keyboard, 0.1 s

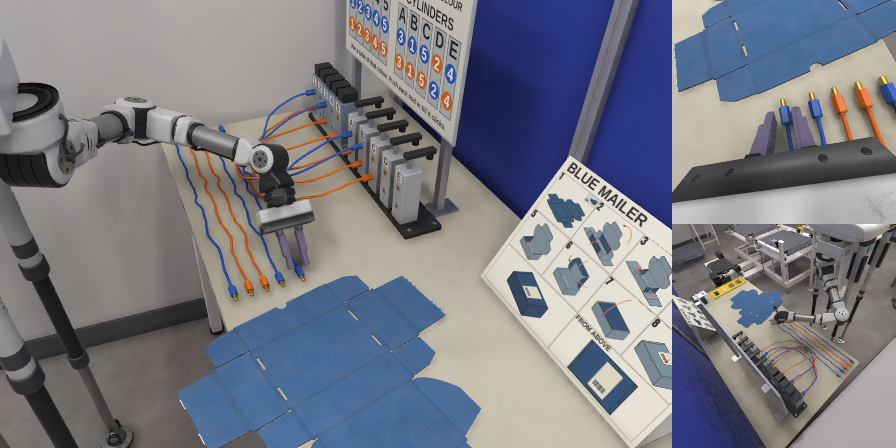R -79 819 880, 27 72 -64, -92 0 -38, 22. Base. Camera 847, 0 63 78, 100 0 0

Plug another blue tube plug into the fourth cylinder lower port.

> d1 f4 s2
